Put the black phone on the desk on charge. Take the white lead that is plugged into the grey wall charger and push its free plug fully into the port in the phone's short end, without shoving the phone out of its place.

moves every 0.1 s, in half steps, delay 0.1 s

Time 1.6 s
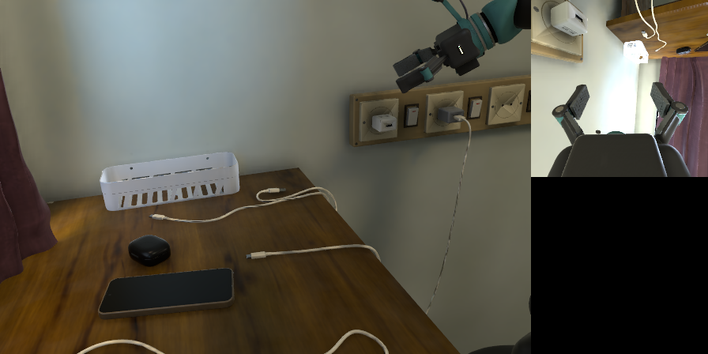C521 R556537460416550521480508402096e653544372

hold
R500500500516490496500
R500500500541476490500
R500500500566462483500
R500500500584452478500
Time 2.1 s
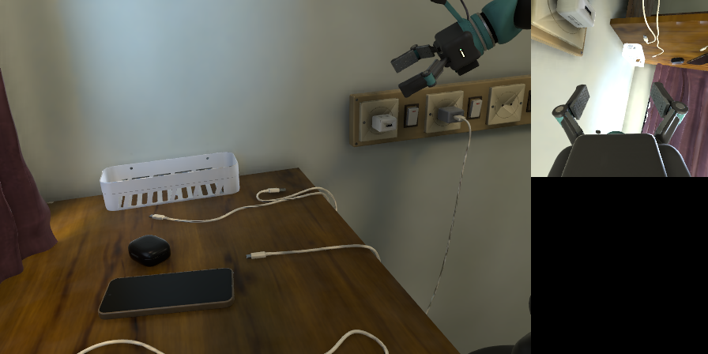C521 R556537460416550521497536407096e654544372

R500500502590446477500
R500500500591444475500
R500500500593446475500
R500500500594444477500
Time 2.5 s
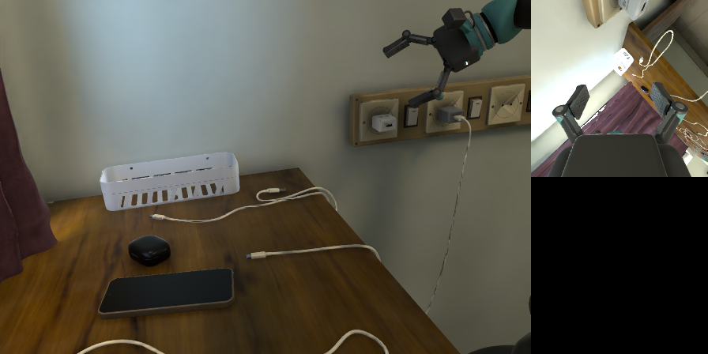C521 R556537460416550521533578448096e653544372

R500500500592444477500
R500500502591446475500
R493504493572452478500
R481510478540460480500
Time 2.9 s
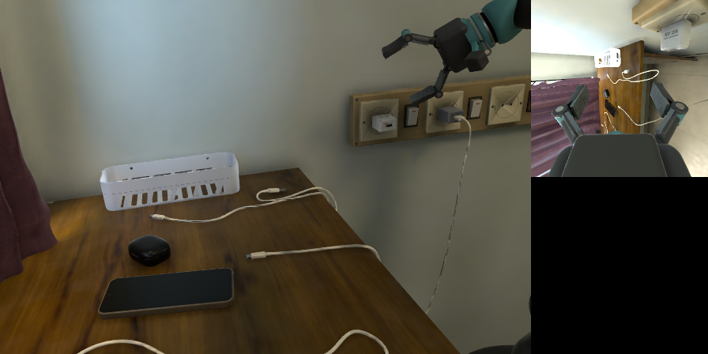C521 R555537459416551520555579528096e654544373

R467516464517468479500
R455520452511470480500
R448522443510470482500
R445524437512470482500
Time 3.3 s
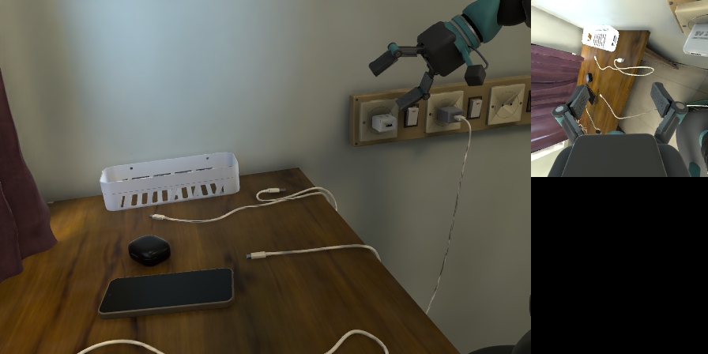C521 R548541451420560509556568548096e659541382

R442524435512470482500
R442522435512470484487
R443522437514470484500
R442522435514470484474
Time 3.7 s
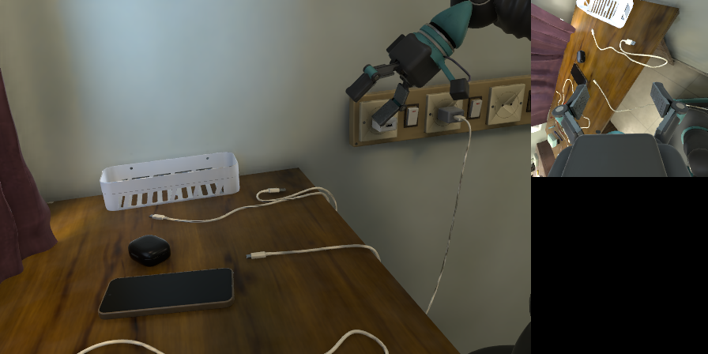C521 R536546437428569499552555566096e662538399

R442522435514470486500
R442522435514470488471
R443522437514470488500
R443522437514468488482
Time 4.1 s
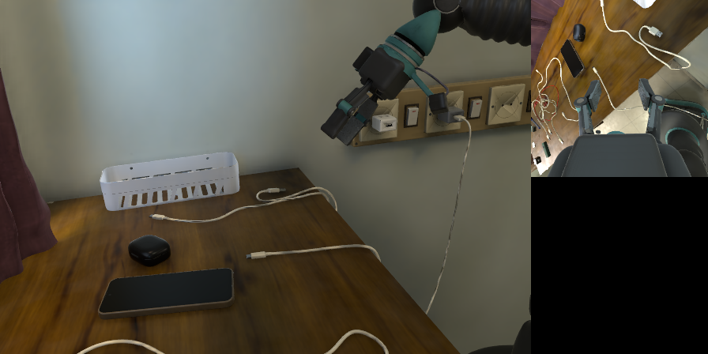C521 R524550423437577493541541582056e653533412

R443524437516468488500
R441524438517470490482
R441526438517470490500
R443528439517468492500
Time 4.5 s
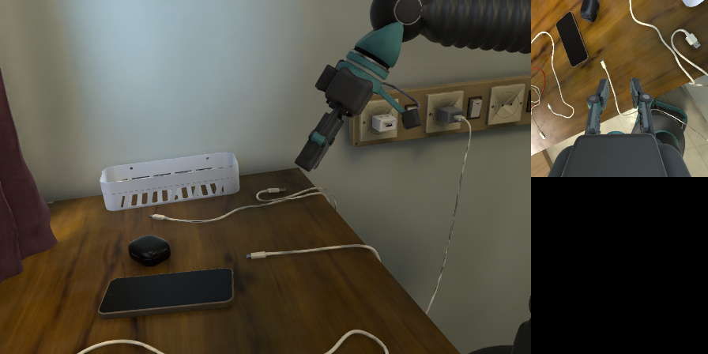C521 R511555410446584490524527593030e638530418

R446530443517468494500
R450530448519470493500
R456532458519470493500
R463534467517468494500
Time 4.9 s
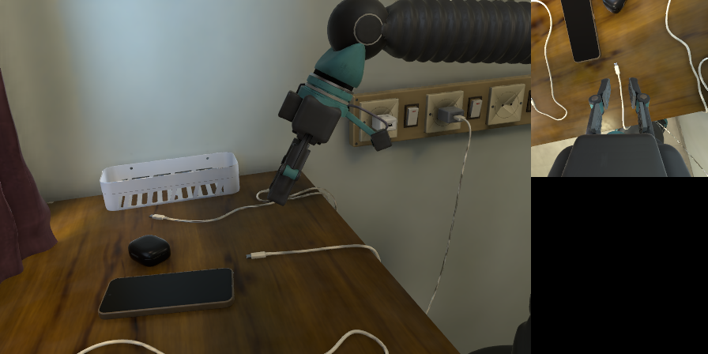C521 R500562398454588491503512599030e622529418

R473530480516472496500
R482526488514478498500
R491516495510486499500
hold
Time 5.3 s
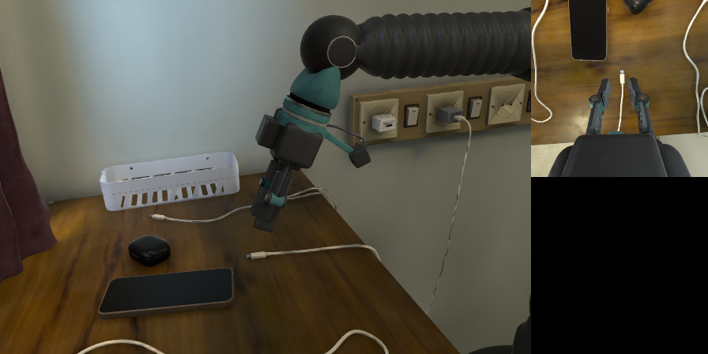C521 R495568394458591493484501599030e613529416

R500500500500498500500
hold
R500500502500500500491
R498510502500502500500
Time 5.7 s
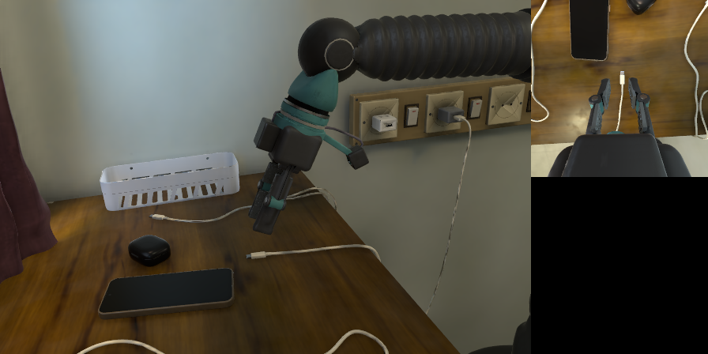C521 R494568394459591493482500598030e613529416

R492524503
R491536505500504500500
R493540505500506500500
R495538505
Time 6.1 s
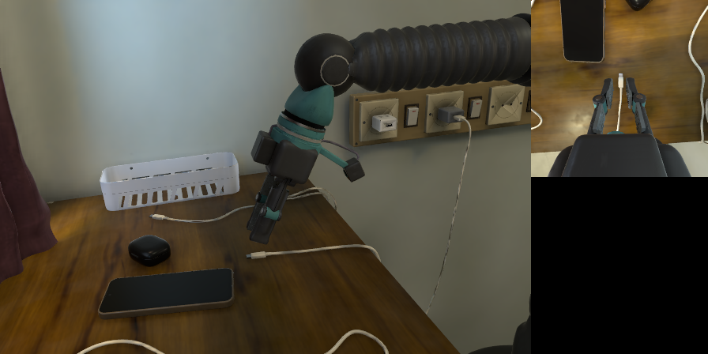C521 R493575395459591494485500599021e612530416

R496532503500502500500
R498524502
R500518500
R502510500
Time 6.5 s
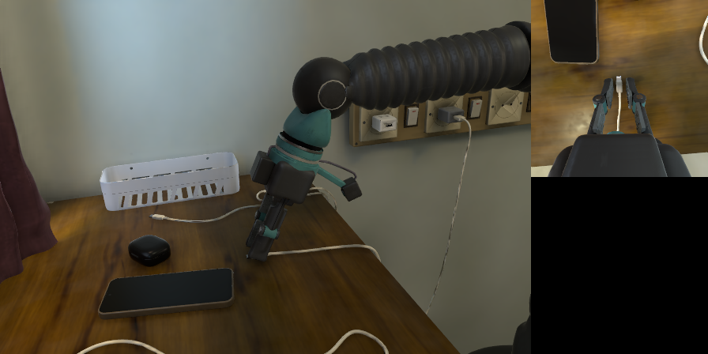C521 R492581395459591494486500599021e612530416

hold
hold
R500506500500500498490
R500506500500500498490
R500506500500500498490
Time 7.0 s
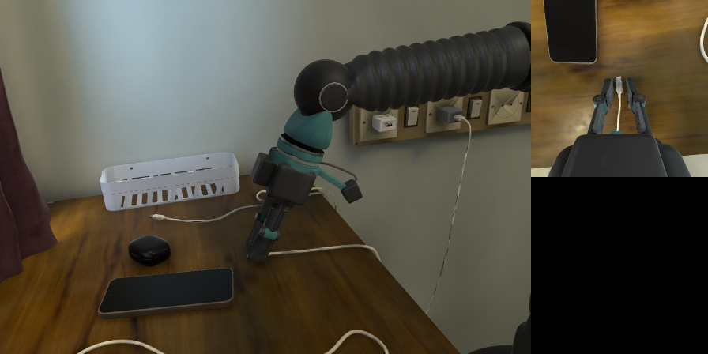C521 R492581395458591494486500599021e612530416

R500506500500500500490
R500506500500500500488
hold
hold
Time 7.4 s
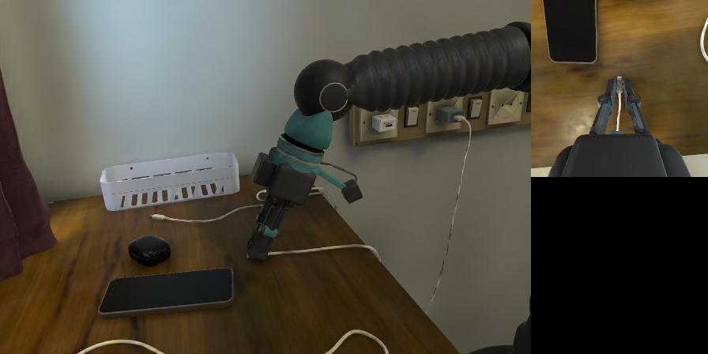C521 R492581395458591494486500599010e612530416

hold
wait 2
R497492496
R493480491
R483466478500498500500
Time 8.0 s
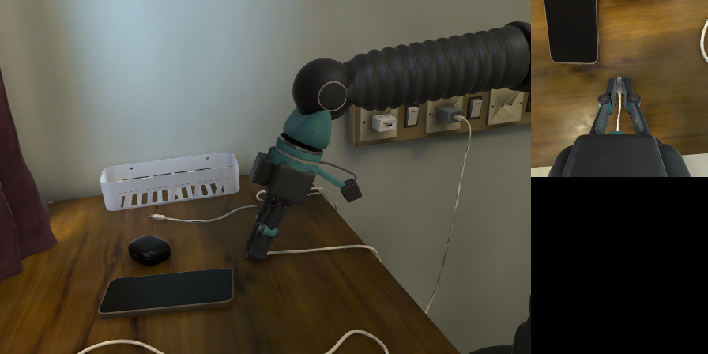C521 R492580395458591494486500599009e612530416

R473464467500496500500
R464478459500492500500
R459492453500490500500
R457500450498490500500
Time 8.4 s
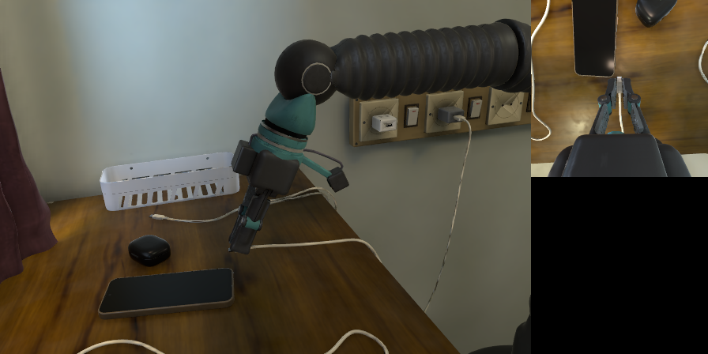C521 R486574388459591493482500598009e605531413

R461502449498490500500
R472502456500484502500
R489502463500480502500
R520500487498482500500
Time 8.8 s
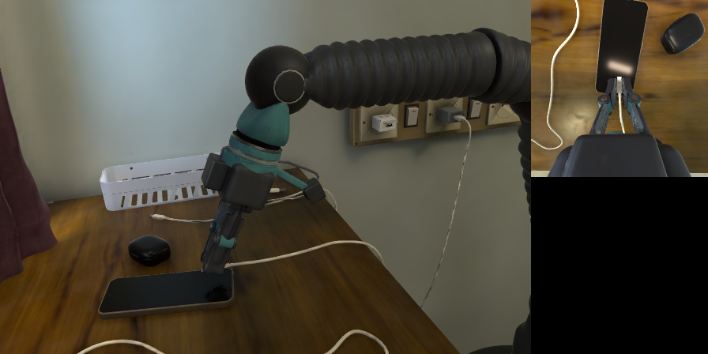C521 R479574377460591489472500596009e595533410

R547500506498484500500
R562500513500486500500
R562508510500486500500
R545516506500486500500
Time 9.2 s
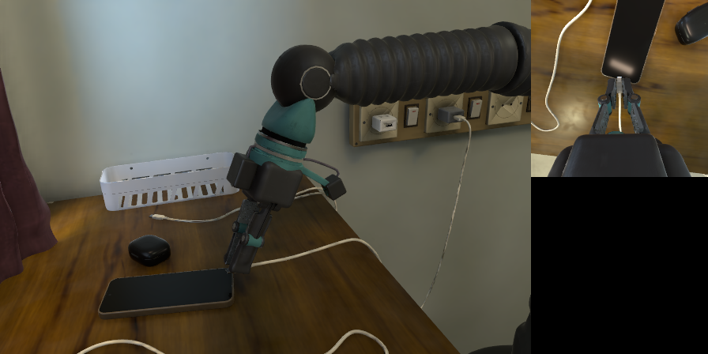C521 R488575378461591484462500592009e602531412

R527520502500490498500
R506522499
R494518499500498500500
R488512500
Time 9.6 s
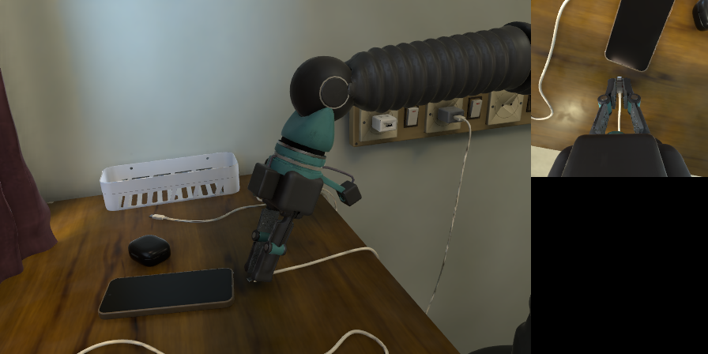C521 R493579378462591481456500590009e608530414

R486504500
R490500499
hold
hold
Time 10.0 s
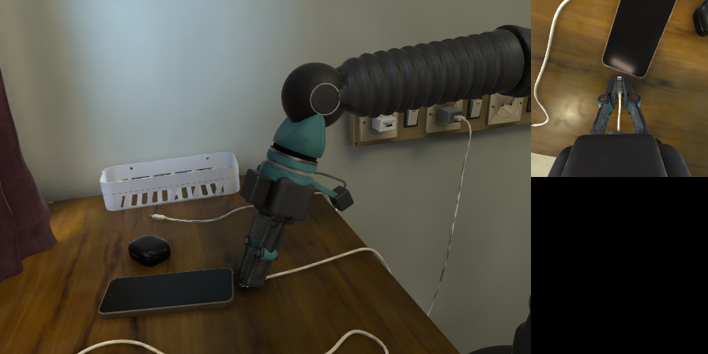C521 R491580378462591481456500590009e606530413

hold
hold
hold
hold
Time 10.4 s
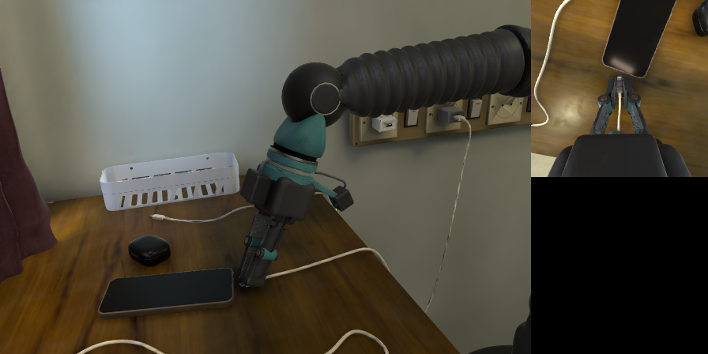C521 R491580378462591481456500590009e606530413

hold
hold
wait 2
R494500503
R490500503
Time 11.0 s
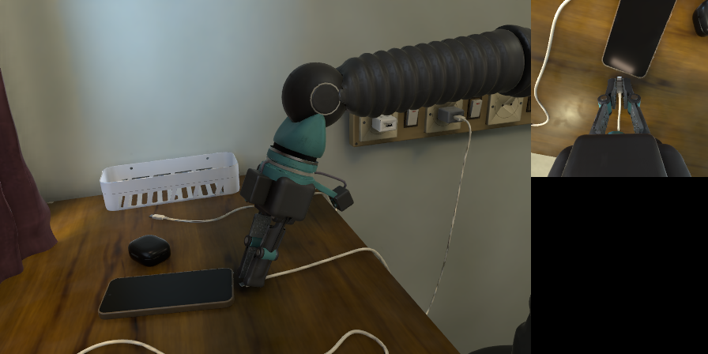C521 R491580378462591481456500590009e606531413

R492500503
R496500501
R496500501
R496502501
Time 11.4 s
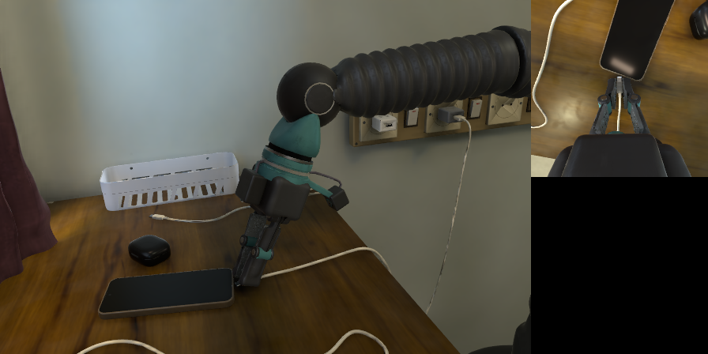C521 R489580378462591481456500590009e604531413

R496502501
hold
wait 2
R500500502
R499500504
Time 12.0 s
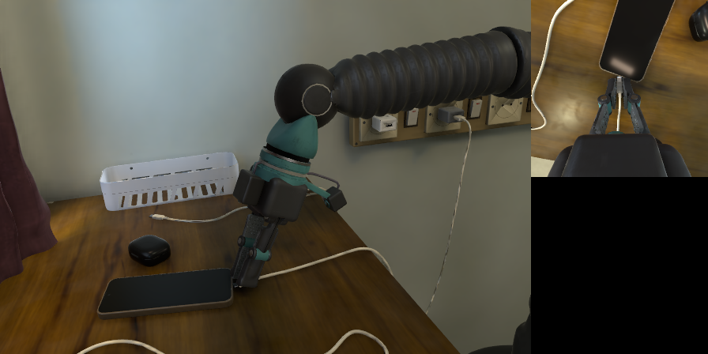C521 R488580378462591481456500590009e604531413

hold
R498500500
hold
hold
hold
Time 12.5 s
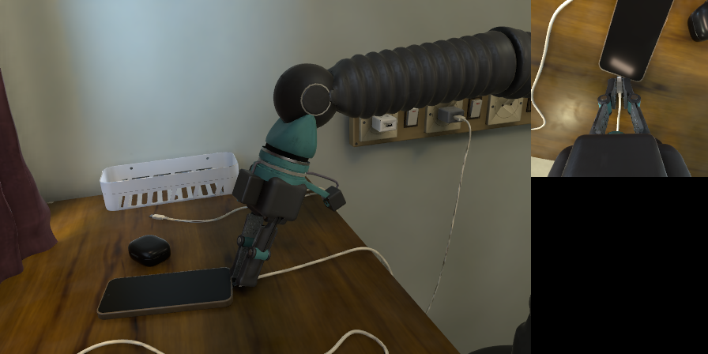C521 R488580379462591481456500590009e604531413

hold
R500500500
R500500502
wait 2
R498500502
hold
R498500500
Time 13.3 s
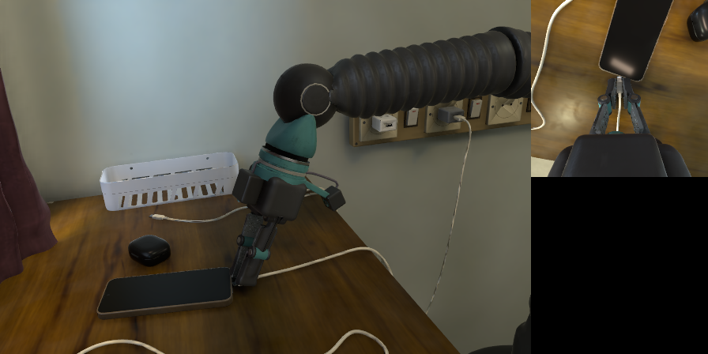C521 R488580379462591481456500590009e604531413

hold
hold
R500500500500500500510
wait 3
R500498500502500498500
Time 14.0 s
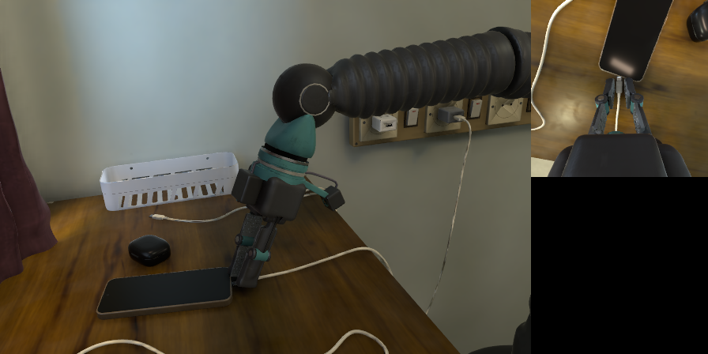C521 R488580379462591481456500590019e604531413

R500490502503504492500
R499484504506508485531
R495486509509512479500
R491492511511512474500
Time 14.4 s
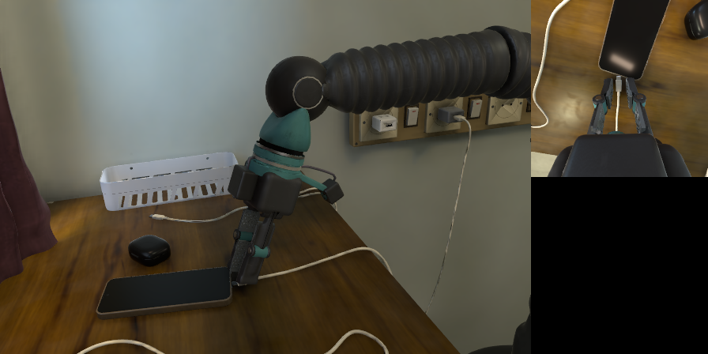C521 R488578380469594485459501591035e598532411

R488498514510514472500
R488502514511520474500
R493504509499550480500
R498502502490584489500
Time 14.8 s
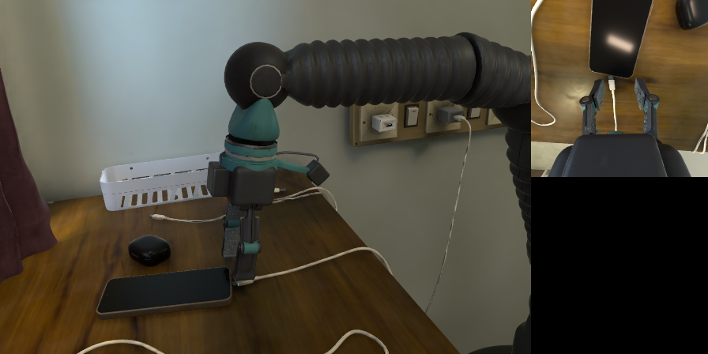C521 R485578382486599495474501596050e586537408

R500500500487602496500
R500500500487606496500
R500500500485606496500
R500500500485608496500
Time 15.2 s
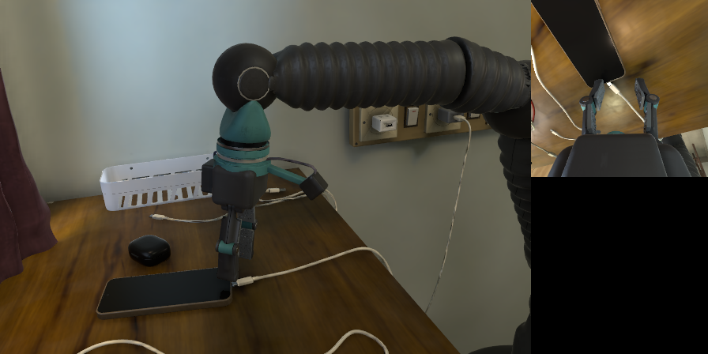C521 R485578383487599496537509592050e585537408

R500500500485606496500
R500500500485596496500
R500500500492560497500
hold
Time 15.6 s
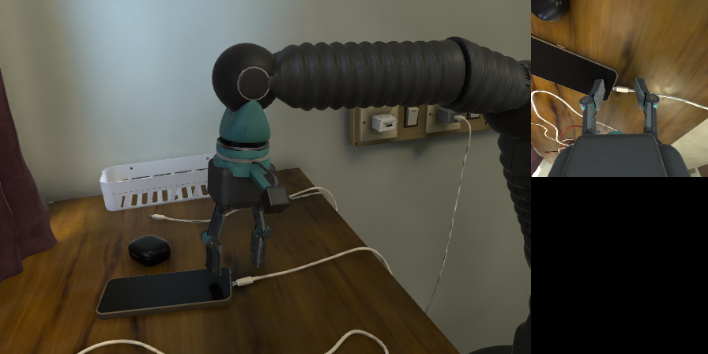C521 R485578382487599496593514535050e585537408

hold
hold
R503506504498500502500
R505512505497500505500
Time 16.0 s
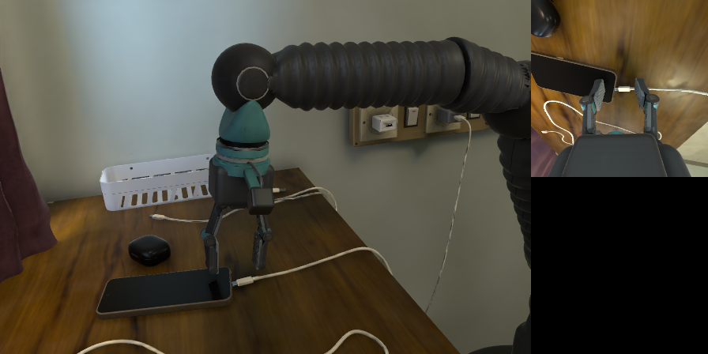C521 R485578382487599496594514531050e585537408

R505512503
R502508498
R497504490500500502500
R494502487
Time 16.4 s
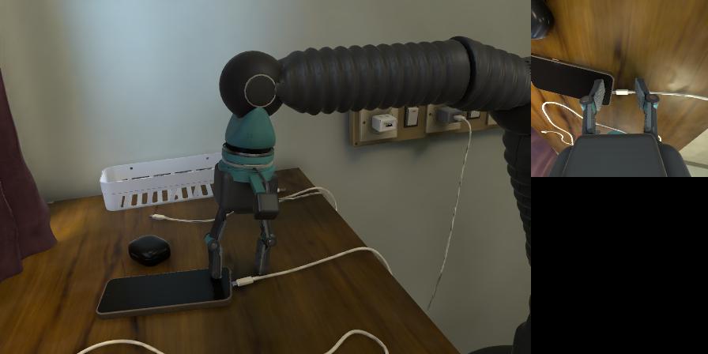C521 R486580383485599494594516531050e588536409

R494500485
R496502484
R497506490501498496500
R497512496503500492495
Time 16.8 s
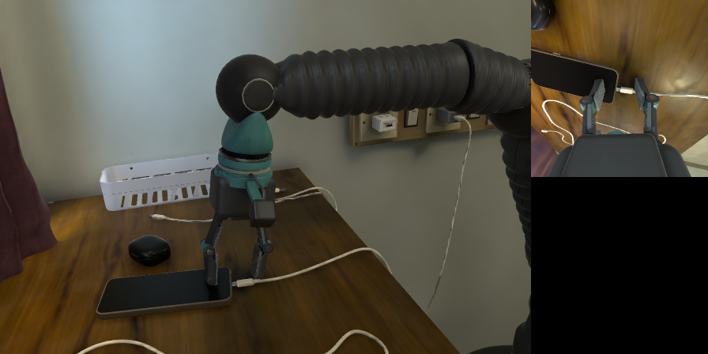C521 R485581380484599495594517531050e586536408

R496518499503500492500
R498522500503500492489
R498522500
R498522500501500494484
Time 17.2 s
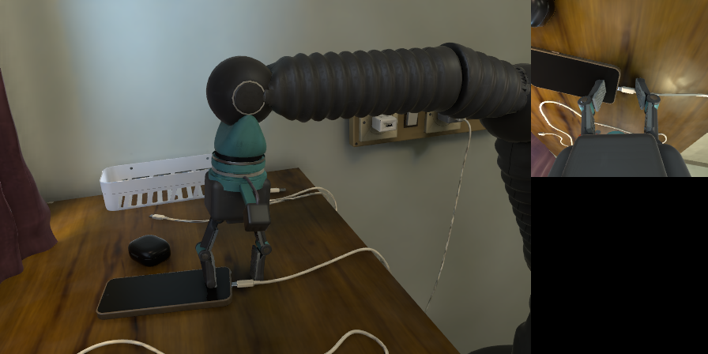C521 R484581379488599496594513531050e583538407

R496526501
R494528501
hold
R492528501
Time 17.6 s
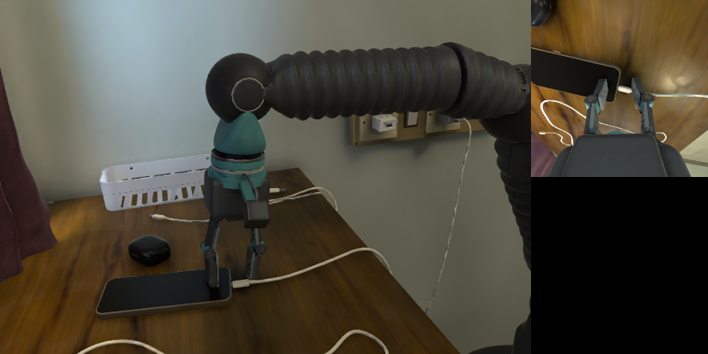C521 R484580379488599496594513532040e583538407

R494528501503500494506
R494528501
hold
hold
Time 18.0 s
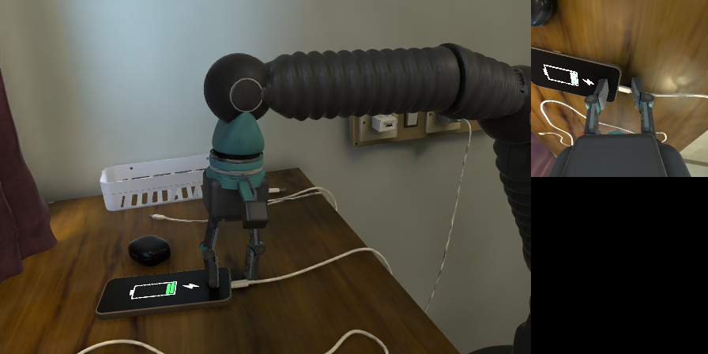C521 R484580379488599496594513532039e582538406

hold
hold
R496524501501500496510
R496522501501500496505
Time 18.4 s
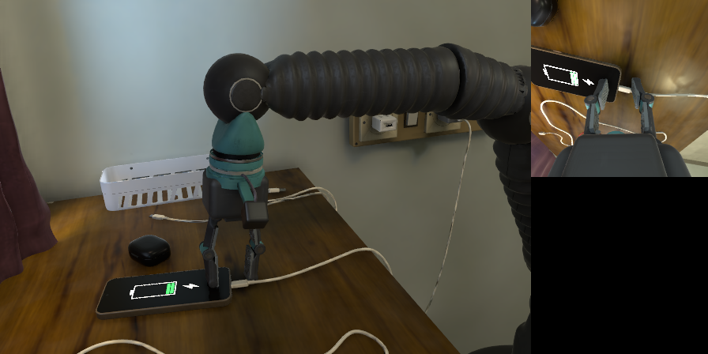C521 R484580379488599496594513532043e582538406

R500510502
R500502502500500498500
R503494504500500500500
R503482504500500502500
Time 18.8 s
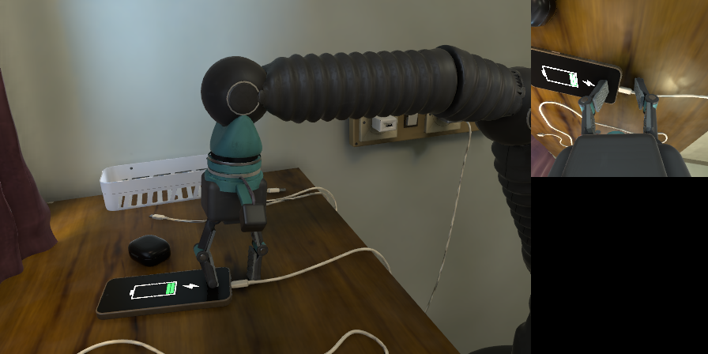C521 R484581379489599496594512532048e582538406

R504470501
R506460499500500502540
R508452501499500510540
R512440502497500521540
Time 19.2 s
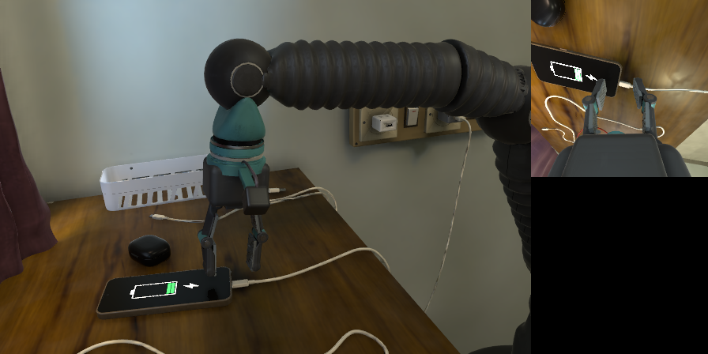C521 R484575379488599496594513532045e583538406

R525430503496500527540
R533432503498500529540
R537442503498500527540
R535460503499500520540
